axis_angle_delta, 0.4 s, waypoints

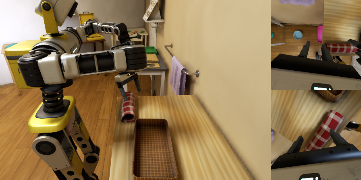R 356 51 106, 29 -15 -95, -74 -66 -13, 92. L 387 279 199, 37 -9 -93, -24 -97 0, 40. Base. Camera 303 -754 553, 8 88 -47, 100 -9 -1

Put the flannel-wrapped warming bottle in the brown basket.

right position: -0.5 0.2 -0.5; rotation: 0.30 0.26 -0.92 16.5; gripper: 9.2
left position: 0.0 0.0 0.0
base: 0.0 0.0 0.0
